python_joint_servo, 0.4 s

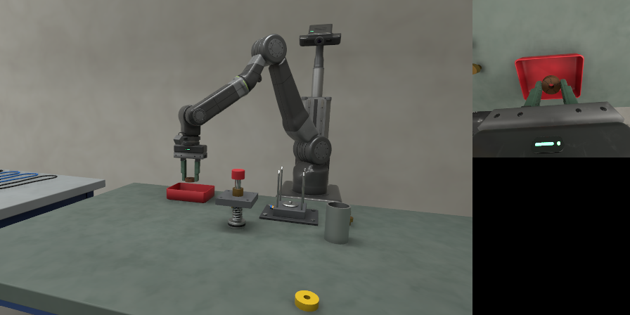R joints 47 39 85 0 56 -51, 357 -414 76, 0 0 -100, 6 -100 0, 37. Torso joints 446. Base. Camera 1301 32 300, -95 -28 -14, -28 96 3
arm.servo_j([0.822, 0.682, 1.476, 0.007, 0.983, -0.882])
arm.gripper.move(0.037)
torso.move(0.446)
base.move(0.000, 0.000, 0.000)

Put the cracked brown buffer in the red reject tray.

arm.servo_j([0.822, 0.752, 1.526, 0.008, 0.863, -0.882])
arm.gripper.move(0.028)
